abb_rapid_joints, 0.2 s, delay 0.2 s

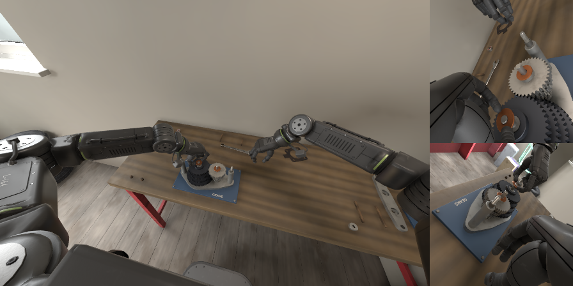R joints 79 35 -89 83 113 -60 -58, 528 -70 947, 0 0 -100, -11 99 0, 22, tips 12 22 105, 20 57 106, 5 57 105, -8 34 55, -18 32 50. L joints 71 63 -88 119 65 -45 16, 468 167 934, 0 0 -100, -70 72 0, 12, tips 14 -21 91, 14 -55 92, 5 -38 54, -8 -36 48, -18 -35 44. Torso joints 755. Base. Camera 132 19 1426, 67 16 -72, 23 -97 0
T_ROB_R: MoveAbsJ [78.7,34.9,-89.0,82.6,112.6,-60.4,-58.5], vmax, fine, tool0;
T_ROB_R: g_MoveTo 21.8;
T_ROB_R: Set_thumb [12.3,22.4,104.8];
T_ROB_R: Set_index [20.1,57.0,105.9];
T_ROB_R: Set_middle [5.1,56.6,105.3];
T_ROB_R: Set_ring [-8.4,33.5,55.4];
T_ROB_R: Set_little [-18.1,32.4,49.7];
T_ROB_L: MoveAbsJ [71.0,63.0,-87.7,119.2,65.5,-45.3,16.0], vmax, fine, tool0;
T_ROB_L: g_MoveTo 12.5;
T_ROB_L: Set_thumb [14.3,-21.4,91.1];
T_ROB_L: Set_index [14.4,-55.3,91.6];
T_ROB_L: Set_middle [5.3,-37.7,54.0];
T_ROB_L: Set_ring [-8.3,-35.7,48.3];
T_ROB_L: Set_little [-17.9,-34.8,44.1];
Set_torso [754.9];
Set_base [0.0,0.0,0.0];

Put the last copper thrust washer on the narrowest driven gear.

T_ROB_R: MoveAbsJ [78.3,38.0,-88.5,83.1,113.6,-61.6,-61.1], vmax, fine, tool0;
T_ROB_R: g_MoveTo 21.9;
T_ROB_R: Set_thumb [12.2,22.2,104.8];
T_ROB_R: Set_index [20.1,57.1,105.9];
T_ROB_R: Set_middle [4.9,56.7,105.3];
T_ROB_R: Set_ring [-8.4,33.5,55.9];
T_ROB_R: Set_little [-17.8,32.5,49.7];
T_ROB_L: MoveAbsJ [69.9,62.7,-88.1,118.5,64.2,-44.3,16.2], vmax, fine, tool0;
T_ROB_L: g_MoveTo 0.0;
T_ROB_L: Set_thumb [14.0,-24.8,89.6];
T_ROB_L: Set_index [15.9,-49.5,89.2];
T_ROB_L: Set_middle [5.4,-37.8,54.0];
T_ROB_L: Set_ring [-8.3,-35.9,48.1];
T_ROB_L: Set_little [-17.0,-34.0,44.6];
